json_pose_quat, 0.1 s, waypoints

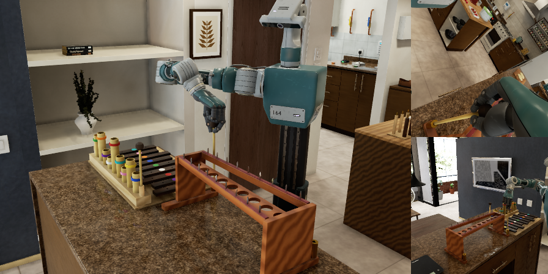R 360 -163 257, 14 7 -99, -7 100 6, 2, tips 15 36 125, 23 53 125, 6 53 125, -10 41 65, -21 39 59. Base. Camera 1519 431 663, -83 -45 -32, -48 88 1
{"arm": {"position": [0.360, -0.163, 0.257], "rotation": [0.071, -0.034, 0.996, 0.031], "gripper": 0.002, "thumb": [0.015, 0.036, 0.125], "index": [0.023, 0.053, 0.125], "middle": [0.006, 0.053, 0.125], "ring": [-0.010, 0.041, 0.065], "little": [-0.021, 0.039, 0.059]}, "base": [0.000, 0.000, 0.000]}

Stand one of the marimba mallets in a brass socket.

{"arm": {"position": [0.360, -0.163, 0.251], "rotation": [0.070, -0.032, 0.997, 0.030], "gripper": 0.000, "thumb": [0.015, 0.036, 0.124], "index": [0.023, 0.052, 0.125], "middle": [0.006, 0.052, 0.124], "little": [-0.021, 0.039, 0.058]}}
